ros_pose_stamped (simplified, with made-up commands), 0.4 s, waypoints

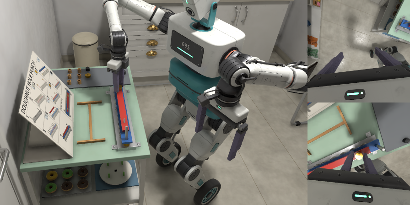R 379 -186 93, 0 0 -100, -86 -51 0, 38. L 430 449 300, 0 0 -100, 0 -100 0, 128. Base. Camera 998 816 972, -50 -59 -64, -79 61 6
right_pose: {position: {x: 0.3788, y: -0.1860, z: 0.0925}, orientation: {x: -0.868, y: 0.497, z: -0.001, w: 0.002}}
right_gripper: {position: 0.0377}
left_pose: {position: {x: 0.4299, y: 0.4493, z: 0.3004}, orientation: {x: 1.000, y: 0.000, z: 0.000, w: 0.001}}
left_gripper: {position: 0.1280}
base: {forward: 0.0000, left: 0.0000, turn_left: 0.000}

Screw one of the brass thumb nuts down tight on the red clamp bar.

right_pose: {position: {x: 0.3790, y: -0.1861, z: 0.0927}, orientation: {x: -0.997, y: 0.076, z: 0.000, w: 0.001}}
left_pose: {position: {x: 0.4301, y: 0.4494, z: 0.3003}, orientation: {x: 1.000, y: 0.000, z: 0.000, w: 0.001}}
base: {forward: -0.0003, left: 0.0000, turn_left: 0.000}
